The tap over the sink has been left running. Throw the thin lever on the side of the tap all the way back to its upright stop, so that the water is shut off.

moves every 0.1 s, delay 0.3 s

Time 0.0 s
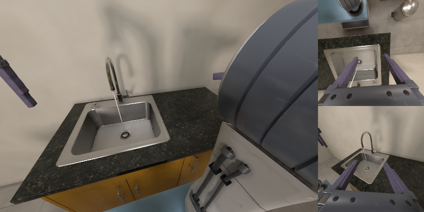C536 R544527331426531559567522571080e523506265 L406538304500600500403500474080e444505249

hold
R497503503498499498500
R493507509495498496492
R485514518491497493500
R478521525488496490486
R471527531485496487500
R465531536484496485486
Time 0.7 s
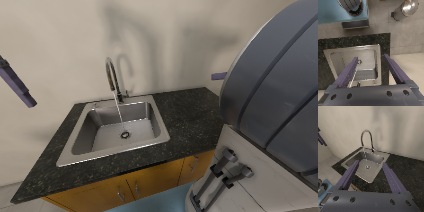C536 R542528333426535557566522572072e523506265 L406538304500600500403500474080e444505249

R460533539484497485500
R457534540485498486487
R454533540488499488500
R452532540490500490487
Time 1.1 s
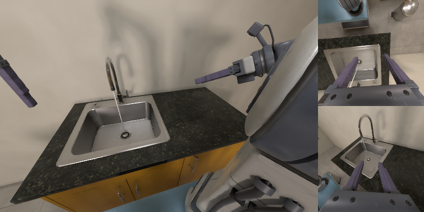C536 R533537343430554546566525571044e526506262 L406538304500600500403500474080e444505249

R449531540492501492500
R448530539494502494489
R447530538495503496500
R446529537496504498495
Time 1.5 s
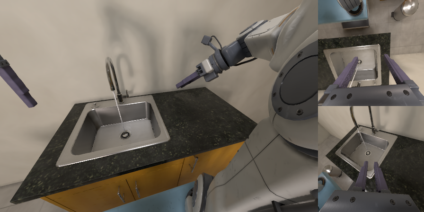C536 R517548357438569536568526568018e532505264 L406538304500600500403500474080e444505249

R445529537496504499500
R445529536497505500500
R445529537498505500500
R445529537499505501500
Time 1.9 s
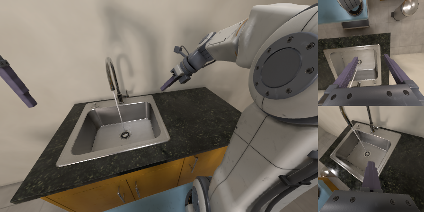C536 R500558369442574533572527564000e535505274 L406538304500600500403500474080e444505249

R445529538499505501500
R446529538499506502500
R447529539500506502500
R448530540501506502500
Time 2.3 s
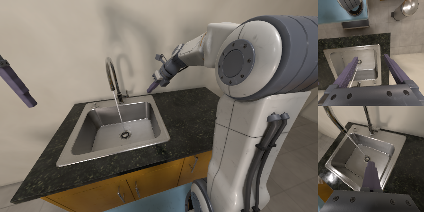C536 R482567382444575534575529560000e532507287 L406538304500600500403500474080e444505249

R449530541501506502500
R450531542502507502500
R454529541502507502500
R459527539503507503500
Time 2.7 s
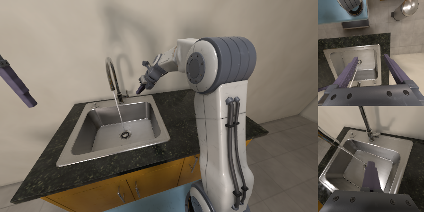C536 R464577395445575537578530555000e524512302 L406538304500600500403500474080e444505249

R468522533
R477517525502504502500
R486510516502503502500
R493505509
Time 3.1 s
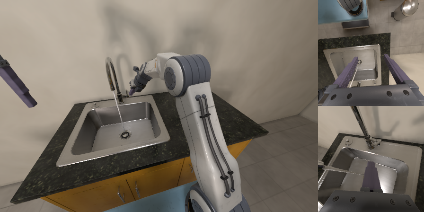C536 R449586408446573543581531550000e515521315 L406538304500600500403500474080e444505249

hold
hold
R500500500
hold
